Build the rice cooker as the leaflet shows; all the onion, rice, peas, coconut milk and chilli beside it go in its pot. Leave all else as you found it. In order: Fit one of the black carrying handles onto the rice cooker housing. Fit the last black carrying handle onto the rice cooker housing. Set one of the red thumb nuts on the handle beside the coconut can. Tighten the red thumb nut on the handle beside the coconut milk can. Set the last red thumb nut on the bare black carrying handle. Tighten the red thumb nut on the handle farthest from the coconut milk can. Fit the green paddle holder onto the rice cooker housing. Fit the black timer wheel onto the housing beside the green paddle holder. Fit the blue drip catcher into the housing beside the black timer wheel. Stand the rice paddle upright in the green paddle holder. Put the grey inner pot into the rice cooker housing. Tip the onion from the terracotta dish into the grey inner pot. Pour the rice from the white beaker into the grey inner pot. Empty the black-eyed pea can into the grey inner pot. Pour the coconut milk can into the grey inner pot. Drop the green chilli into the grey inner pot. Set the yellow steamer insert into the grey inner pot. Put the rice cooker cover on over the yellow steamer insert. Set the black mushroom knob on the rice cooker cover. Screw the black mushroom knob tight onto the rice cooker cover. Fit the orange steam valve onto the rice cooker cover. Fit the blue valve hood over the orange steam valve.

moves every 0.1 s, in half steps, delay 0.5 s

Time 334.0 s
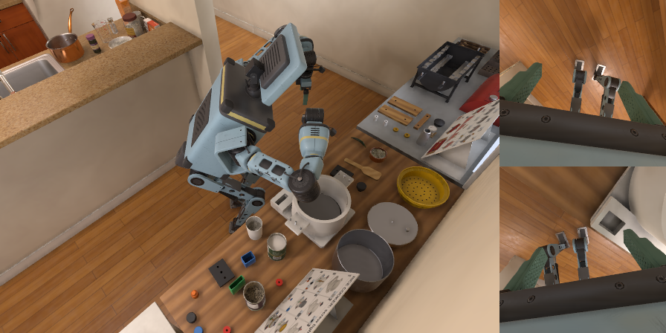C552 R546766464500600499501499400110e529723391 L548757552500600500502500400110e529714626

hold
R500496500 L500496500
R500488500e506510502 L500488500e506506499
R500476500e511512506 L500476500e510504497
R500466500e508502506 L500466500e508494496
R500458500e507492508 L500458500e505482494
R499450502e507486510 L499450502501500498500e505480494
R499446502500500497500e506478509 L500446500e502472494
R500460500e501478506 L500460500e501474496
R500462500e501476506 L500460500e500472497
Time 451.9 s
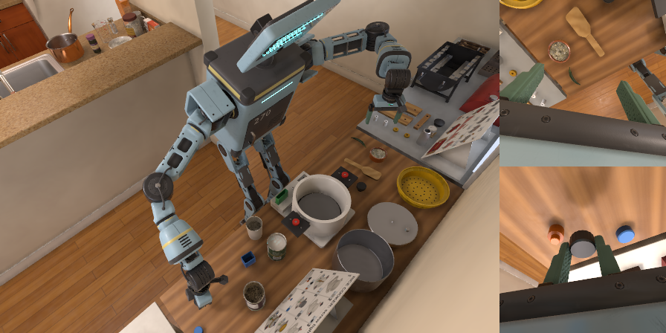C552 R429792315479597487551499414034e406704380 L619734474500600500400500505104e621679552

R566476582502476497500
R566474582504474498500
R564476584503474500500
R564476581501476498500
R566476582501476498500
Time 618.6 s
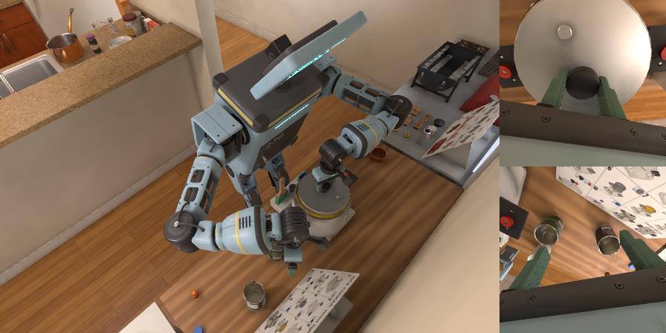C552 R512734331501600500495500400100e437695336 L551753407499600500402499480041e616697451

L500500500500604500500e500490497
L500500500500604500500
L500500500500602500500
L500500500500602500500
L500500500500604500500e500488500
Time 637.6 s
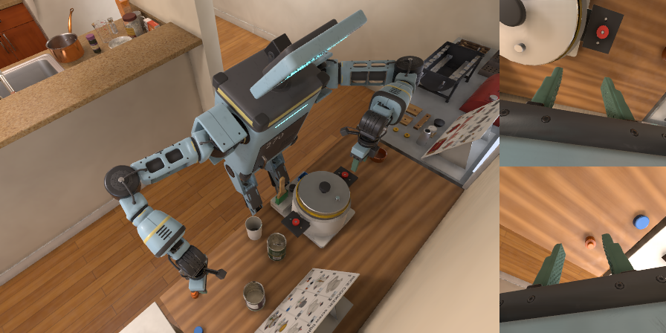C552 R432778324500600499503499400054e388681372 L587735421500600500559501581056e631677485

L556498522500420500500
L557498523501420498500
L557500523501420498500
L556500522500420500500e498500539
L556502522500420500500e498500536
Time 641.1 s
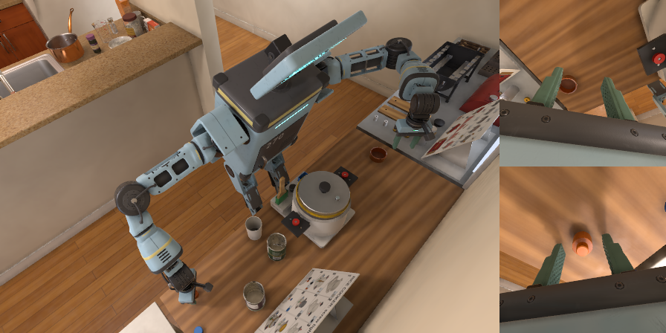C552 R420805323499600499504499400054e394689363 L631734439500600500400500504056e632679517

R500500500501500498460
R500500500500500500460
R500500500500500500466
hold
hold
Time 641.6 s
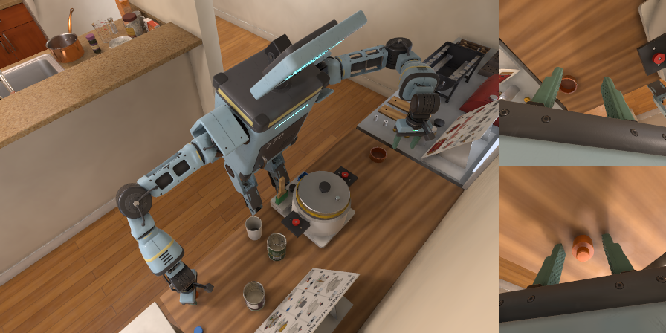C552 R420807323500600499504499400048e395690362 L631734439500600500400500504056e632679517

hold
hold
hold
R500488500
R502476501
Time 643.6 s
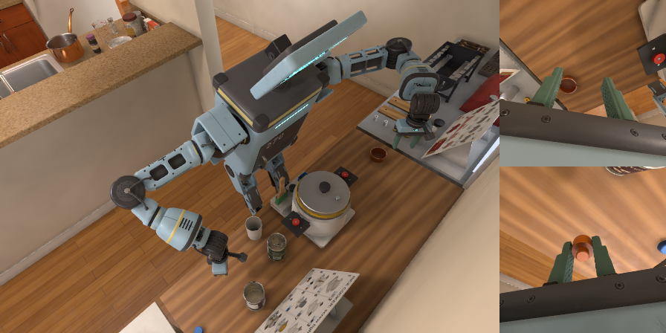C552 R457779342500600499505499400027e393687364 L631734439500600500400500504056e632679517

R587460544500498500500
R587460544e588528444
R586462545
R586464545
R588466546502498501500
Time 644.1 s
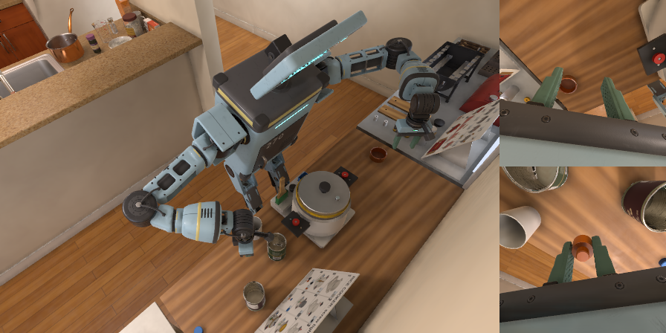C552 R480767354501600499506499400027e405695352 L631734439500600500400500504056e632679517

R589468545
R591468546501498498500
R589468545
R588468546500498500500e620496493
R589468548e622486502
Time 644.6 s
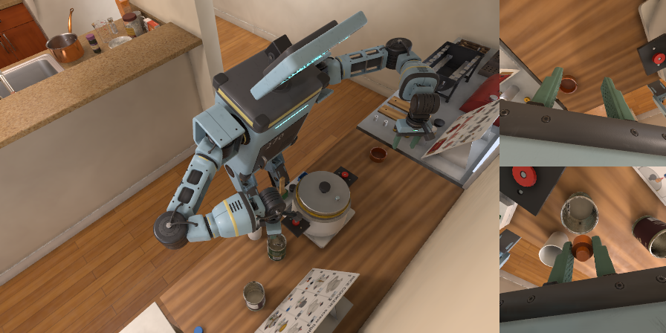C552 R504757366501600500508500400027e432702339 L631734439500600500400500504056e632679517

R589468545e614488511
R589470545e608490519
R588468546501498498500e606486525
R589468548e601476532
R586470545e592456534
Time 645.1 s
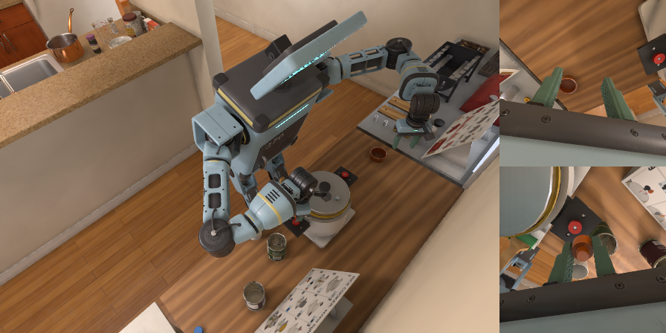C552 R529748379501600501509501400027e465702335 L631734439500600500400500504056e632679517

R578470539498498499500e577454534
R565478534e563472533
R545484524
R528488513
R511496506
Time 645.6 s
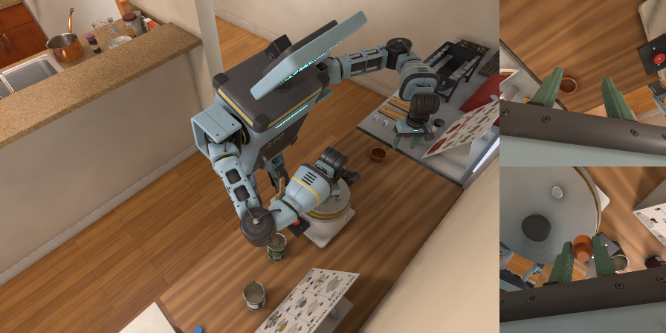C552 R553739391501600501510501400027e494696343 L631734439500600500400500504056e632679517

hold
hold
hold
hold
hold
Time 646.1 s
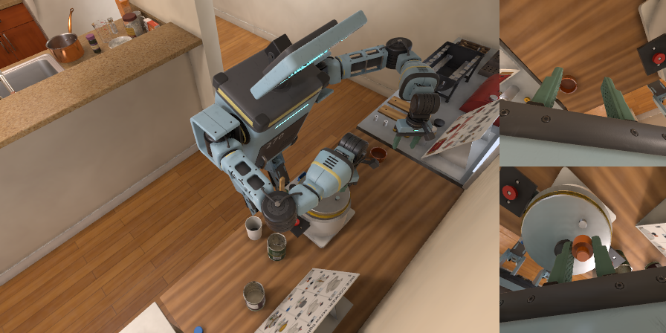C552 R564736397501600501511501401027e504691348 L631734439500600500400500504056e632679517

hold
hold
R501512498
R503526500
R503546500
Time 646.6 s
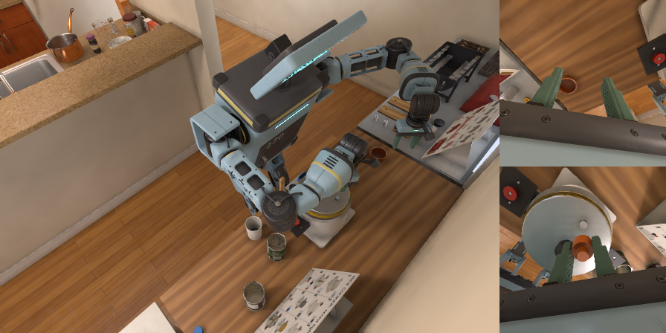C552 R564736397501600501511501401027e504691348 L631734439500600500400500504056e632679517

R503560500
R501558498
R501548498
R500534500500494500500
R500522500500486500500
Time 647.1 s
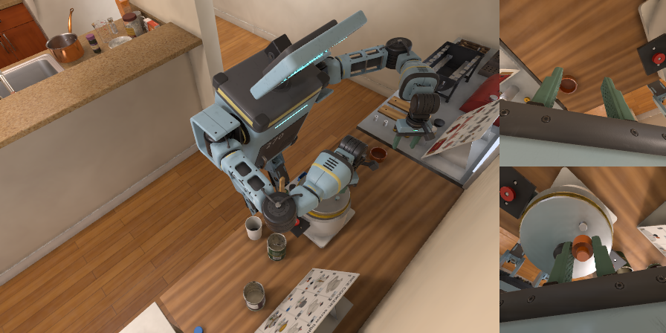C552 R564741397501600501511501401027e504695348 L631734439500600500400500504056e632679517

R500512500501480498500
R500510500500476500500
R500510500500474500500
R500510500500474500500
R500510500500474500500 L500500500
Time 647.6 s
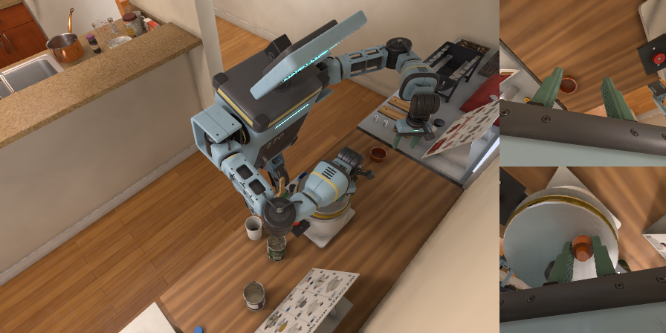C552 R564753396501600501516501401027e503701349 L631734439500600500400500504056e632679517

R498514499500476500500
R498516499500478500500
R500516500500480500500
R500512500e503498500
R500512500
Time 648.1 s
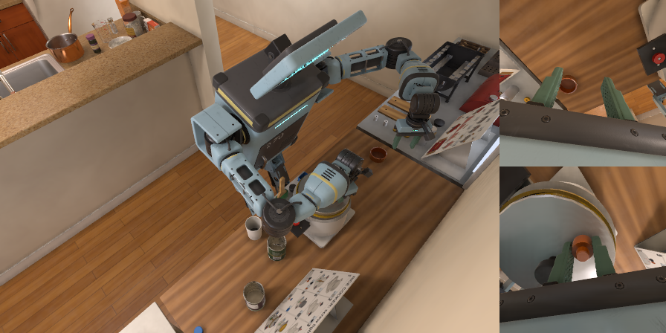C552 R564754396501600501538501408027e503702349 L631734439500600500400500504056e632679517

hold
hold
hold
hold
hold
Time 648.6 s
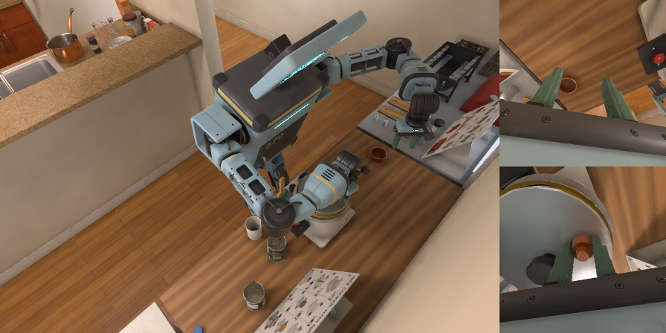C552 R564756396502600501550500413027e503701349 L631734439500600500400500504056e632679517

hold
hold
R500512500500494500500
R500512500500486500500
R500518500500480500500
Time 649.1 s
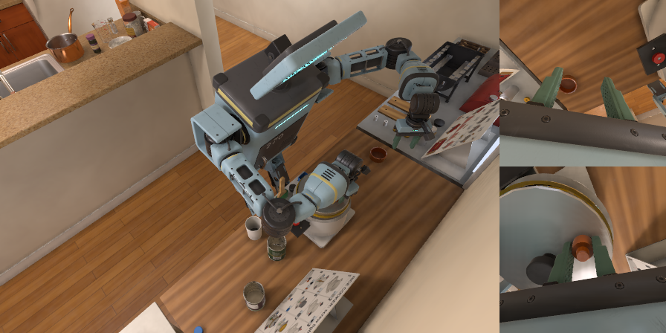C552 R564756396502600501550500413027e503701348 L631734439500600500400500504056e632679517

R500524500502478501500
R500530500500480503500
R500534500500484503500
R500532500499490502500
hold
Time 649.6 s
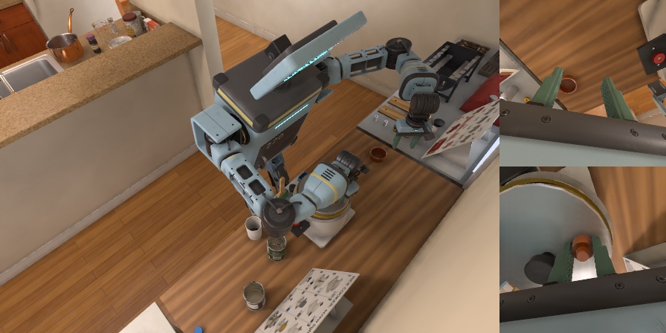C552 R564756396502600501556500417027e503701348 L631734439500600500400500504056e632679517

hold
hold
hold
hold
hold
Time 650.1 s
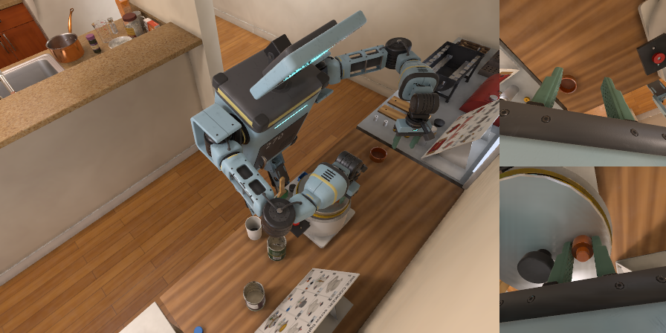C552 R564757396501600501566500425027e503702349 L631734439500600500400500504056e632679517

hold
R500510500
R500496500500500500500
R500492500
hold
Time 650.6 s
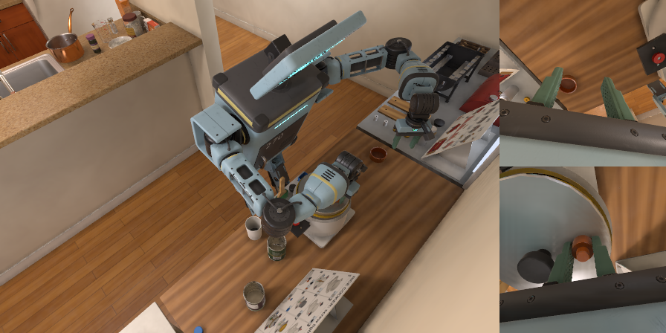C552 R564757396501600501566500425027e503702349 L631734439500600500400500504056e632679517

hold
hold
hold
hold
hold
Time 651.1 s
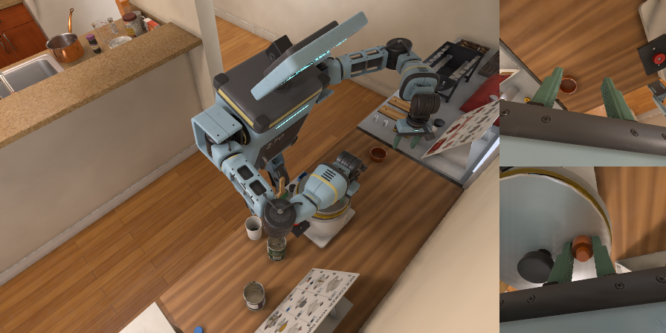C552 R564756396502600501566499425027e503701348 L631734439500600500400500504056e632679517

hold
hold
hold
R500504500
R500508500500500500513
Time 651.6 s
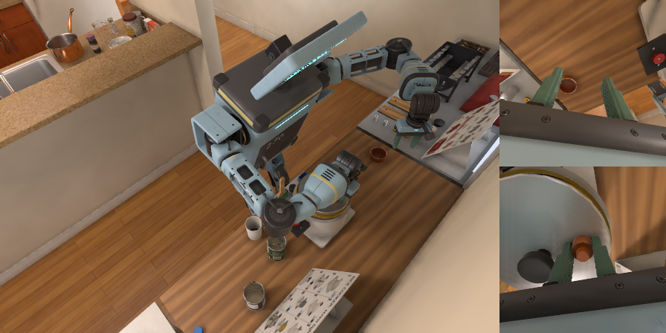C552 R564756396502600501566499425027e503701348 L631734439500600500400500504056e632679517

hold
hold
hold
R500500500
R500490500
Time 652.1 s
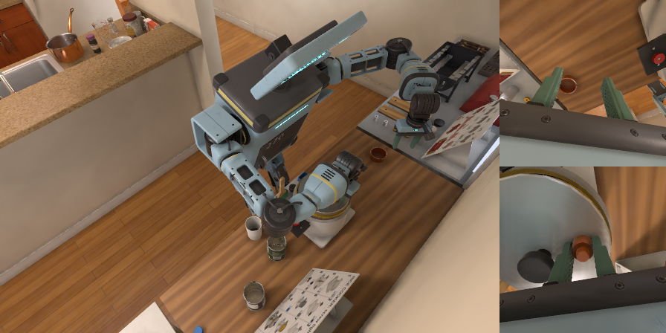C552 R564757396502600500566499425027e503701348 L631734439500600500400500504056e632679517

R498476499
R497454498
R489440492500500500518
R462456471e459472474
R433488449e426488459
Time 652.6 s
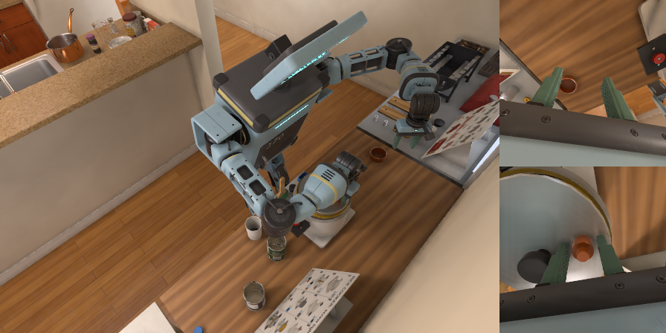C552 R564757396502600500566499425040e503702349 L631734439500600500400500504056e632679517

R420508437e407502454
R417520434e400510460
R417520434e395508466
R415520436e389506474
R414522435e386506481
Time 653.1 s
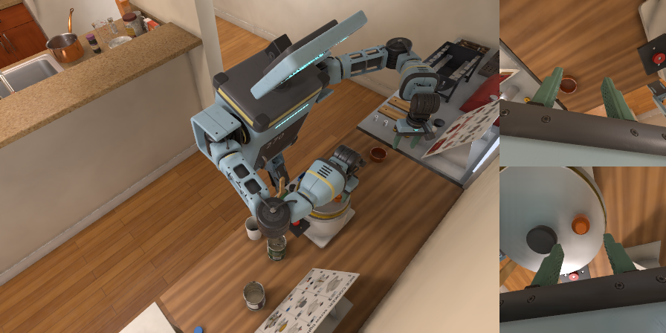C552 R557746390503600500566499425058e495695343 L632734439500600500400500504056e632679517

R415520433e387502490
R415522433e386502499
R418520436e388500508
R415520436e391496515
R415522436e396494522
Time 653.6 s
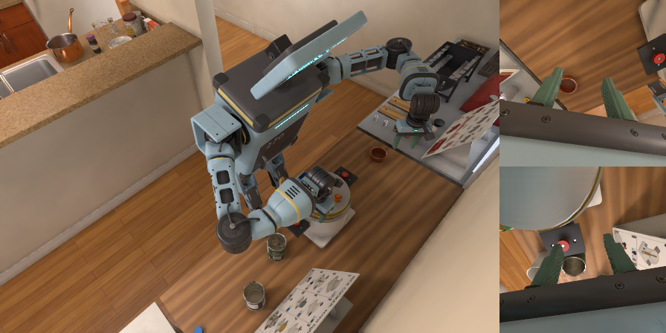C552 R536750374503600500566498425058e472697335 L631734439500600500400500504056e632679517

R417522434502500501500
R415522433
R415526436
R415526436499500502500
R418528436
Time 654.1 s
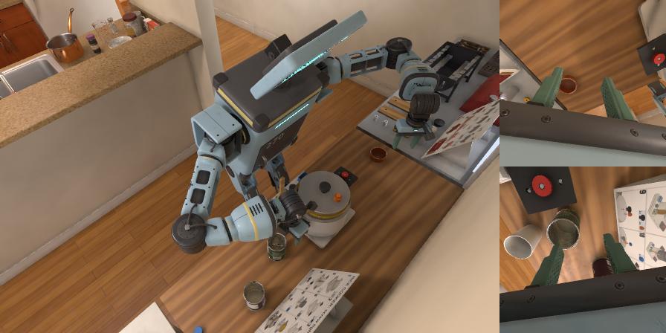C552 R513756356502600500566498425058e440697336 L631734439500600500400500504056e632679517

R418530436
R418530436
R417532437
R417532437
R418532436
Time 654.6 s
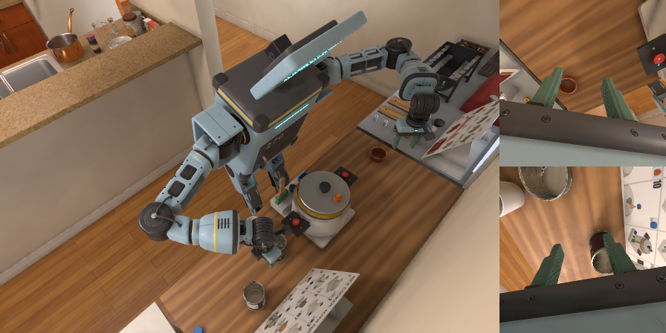C552 R490763338501600500567499425058e415695345 L631734439500600500400500504056e632679517

R418532436
R420532437
R418532436
R417532437
R417532437499498502500
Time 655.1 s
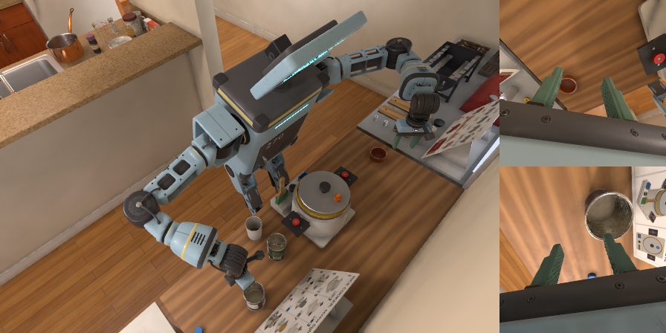C552 R465772319501600500567499425058e401692355 L631734439500600500400500504056e632679517

R420532437
R426528442
R437524450
R457516467
R474510481
